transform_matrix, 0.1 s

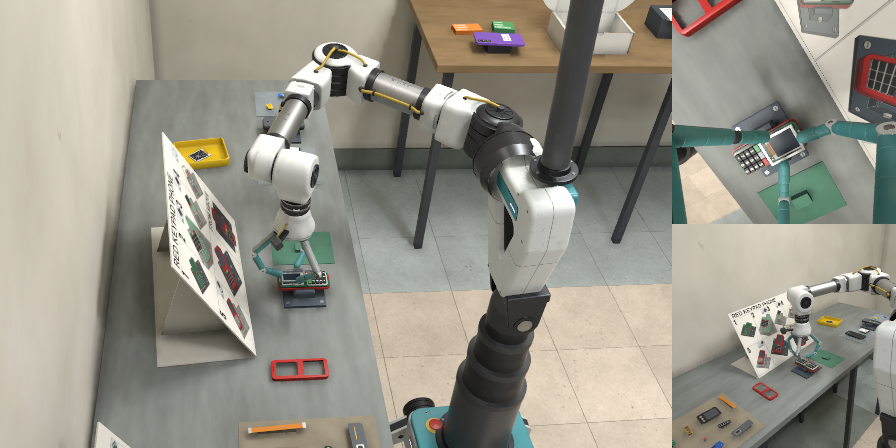R 469 -113 27, 1 2 -100, 47 -88 -2, 39, tips 0 -27 166, 22 12 167, -23 13 167. Camera 667 1150 1266, -17 -75 -64, -98 16 7
matrix: 0.883 0.470 0.006 0.469 0.469 -0.883 0.020 -0.113 0.014 -0.015 -1.000 0.027; gripper: 0.039; thumb: 0.000 -0.027 0.166; index: 0.022 0.012 0.167; middle: -0.023 0.013 0.167

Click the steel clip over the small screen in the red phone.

matrix: 0.883 0.470 0.005 0.470 0.470 -0.883 0.016 -0.117 0.011 -0.012 -1.000 0.021; gripper: 0.024; thumb: 0.000 -0.022 0.164; index: 0.017 0.009 0.165; middle: -0.017 0.007 0.163
